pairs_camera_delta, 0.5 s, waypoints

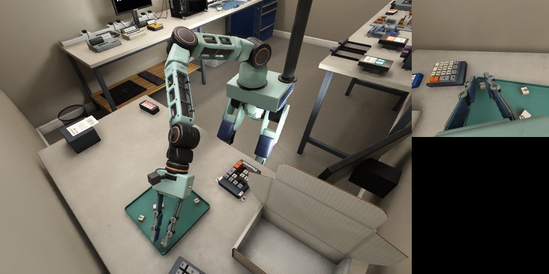R -122 272 577, -22 98 -1, -94 -21 28, 24. Base. Camera 642, -7 -71 -70

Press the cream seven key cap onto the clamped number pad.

position x=-2 y=-1 z=+1 rotation rx=+0.0 ry=+0.3 rz=+0.1 | base forward=+0 left=+0 turn_left=+0.0
